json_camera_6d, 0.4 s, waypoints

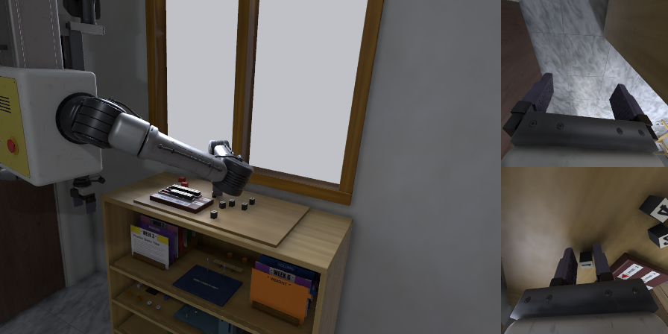R -134 97 1316, -6 95 29, 15 30 -94, 29. L -731 175 1431, -6 95 29, 81 22 -54, 94. Base. Camera 1326, 6 -95 -29
{"right": {"position": [-0.134, 0.097, 1.316], "rotation": [0.986, 0.014, 0.165, 0.154, 0.299, -0.942], "gripper": 0.029}, "left": {"position": [-0.731, 0.175, 1.431], "rotation": [0.578, -0.205, 0.790, 0.814, 0.219, -0.538], "gripper": 0.094}, "base": [0.000, 0.000, 0.000]}

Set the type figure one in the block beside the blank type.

{"right": {"position": [-0.134, 0.099, 1.316], "rotation": [0.986, 0.006, 0.167, 0.157, 0.303, -0.940], "gripper": 0.000}, "left": {"position": [-0.731, 0.175, 1.431], "rotation": [0.577, -0.206, 0.790, 0.814, 0.219, -0.538], "gripper": 0.094}, "base": [0.000, 0.000, 0.000]}
